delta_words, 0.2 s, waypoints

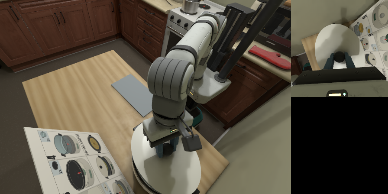R 85 386 113, 12 95 -28, -92 0 -40, 33. Base. Camera 1499, 6 79 60, 100 -7 0

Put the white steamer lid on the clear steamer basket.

R down 3 tipaway 0 close 33 B500500500
